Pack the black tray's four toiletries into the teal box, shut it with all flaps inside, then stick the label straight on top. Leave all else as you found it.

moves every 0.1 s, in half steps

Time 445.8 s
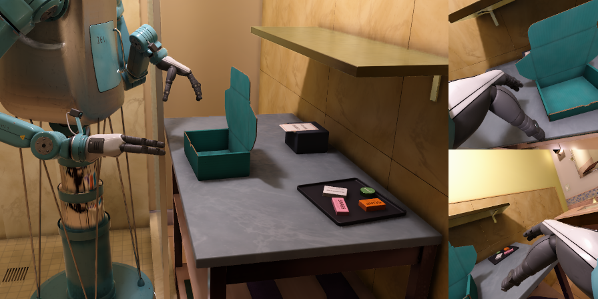C520 R457593505580531551559469425096t515488623i521606624m504606625e340561510 L469588613511593466411495456096t515512623i521394624m504394625e415583673

hold
R502500500
R510502503502500502500
R525502507505502505500
R540504513508502511500
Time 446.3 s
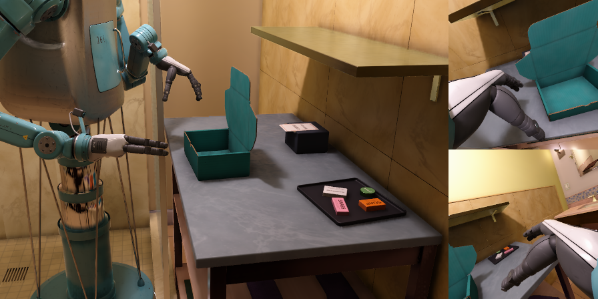C520 R460593505580531551559471425096t515488623i521606624m504606625e341563510 L469588613511593466411495456096t515512623i521394624m504394625e415583673

R551504521510500515500
R560502528511500519500
R568500537511498523500
R569496547511494525500
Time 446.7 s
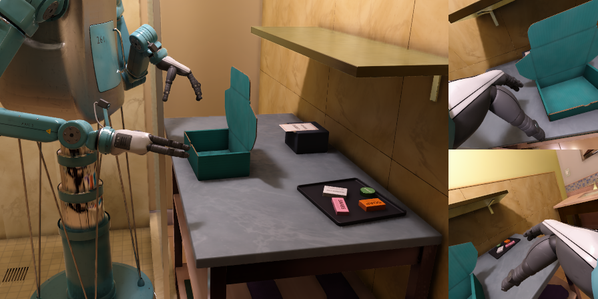C520 R473594511575537554562486423096t515488623i521606624m504606625e351569508 L469588613512593466411495456096t515512623i521394624m504394625e415583673

R564494554512492527500e567530487
R556490559510490529500e569528491
R545486565506486531500e571522489
R533484564502484532500e571516485
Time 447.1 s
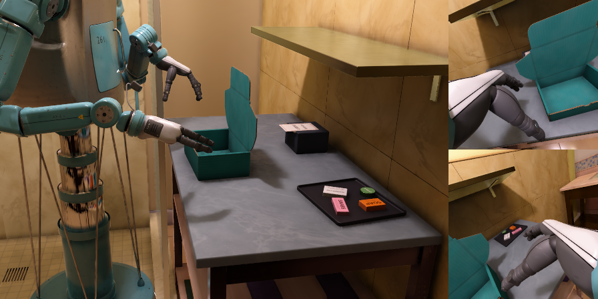C520 R484593524562548562569505428096t515488623i521606624m504606625e365574505 L469588613512593466411495456096t515512623i521394624m504394625e415583673

R520482560498482531500e569512485
R511482553496482529500e563506486
R504484544495484525500e555502489
R498486533495486521500e545500490
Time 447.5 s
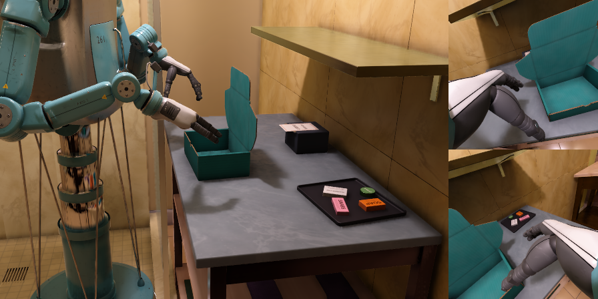C520 R487589536543560568575519436096t515488623i521606624m504606625e379576502 L469588613512593466411495456096t515512623i521394624m504394625e415582673

R495490523494490515500e535500491
R496492517495494511500
R497496506499496506500
R498500502
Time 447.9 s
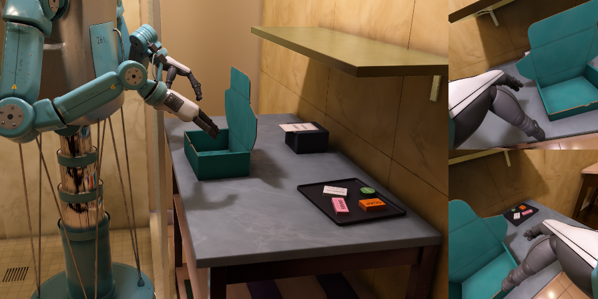C520 R486588540534565568576524440096t515488623i521606624m504606625e384576501 L469588613511593466411495456096t515512623i521394624m504394625e415583673

hold
hold
hold
Ri499500500m500495500
Ri497500500m500471496
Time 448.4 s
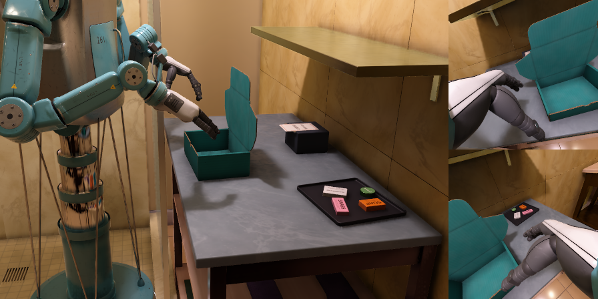C520 R486588540533565568577524440096t515488623i521606624m504602625e384576501 L469588613511593466411495456096t515512623i521394624m504394625e415583673

Ri495500500m501447477
Rm502449460
Ri497500500m502470456
Rm501490472
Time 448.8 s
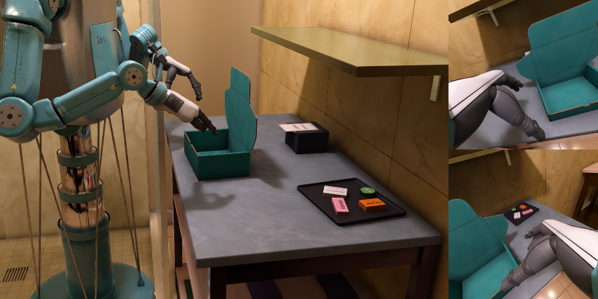C520 R486588540533565569577524440072t515488623i516605624m506544581e384576501 L469588613511593466411495456096t515512623i521394624m504394625e415583673

hold
hold
hold
B499498504
B497494511
